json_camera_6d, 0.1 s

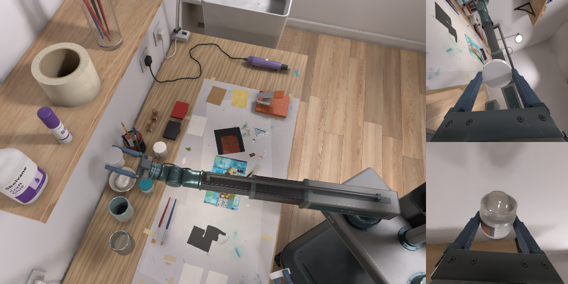R -356 54 1110, -89 -32 -32, -14 87 -48, 66. L 220 434 1023, -26 -85 46, 26 -52 -81, 66. Camera 1252, 1 -48 -88
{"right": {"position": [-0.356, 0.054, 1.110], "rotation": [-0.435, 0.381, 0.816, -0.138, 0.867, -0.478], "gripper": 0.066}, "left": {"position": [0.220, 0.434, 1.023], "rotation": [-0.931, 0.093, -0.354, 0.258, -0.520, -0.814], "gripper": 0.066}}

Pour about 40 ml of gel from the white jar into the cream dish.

{"right": {"position": [-0.362, 0.068, 1.138], "rotation": [-0.304, 0.421, 0.855, -0.138, 0.868, -0.477], "gripper": 0.056}, "left": {"position": [0.220, 0.434, 1.023], "rotation": [-0.931, 0.093, -0.354, 0.257, -0.521, -0.814], "gripper": 0.056}}
